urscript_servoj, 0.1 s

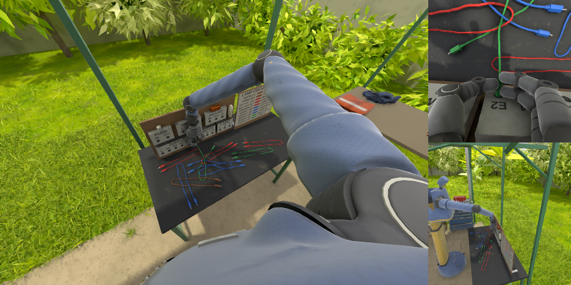R joints 90 27 -123 85 -55 0 51, 833 -186 89, 5 1 -100, -13 99 0, 1, tips 0 -13 160, 15 8 161, -15 12 162. Torso joints 917. Base. Head -23 49. Camera 130 -37 909, 60 -26 -76, -40 -92 0
servoj([1.5703, 0.4782, -2.1496, 1.4890, -0.9589, 0.0009, 0.8933])
rq_move(254)
set_thumb([0.000, -0.013, 0.160])
set_index([0.015, 0.008, 0.161])
set_middle([-0.015, 0.012, 0.162])
set_torso([0.917])
set_base([0.000, 0.000, 0.0000])
set_head([-0.4066, 0.8513])

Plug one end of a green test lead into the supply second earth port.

servoj([1.5704, 0.4792, -2.1485, 1.4906, -0.9575, -0.0022, 0.8949])
rq_move(252)
set_thumb([0.000, -0.018, 0.158])
set_index([0.015, 0.016, 0.159])
set_middle([-0.015, 0.017, 0.159])
set_base([0.000, 0.000, -0.0001])
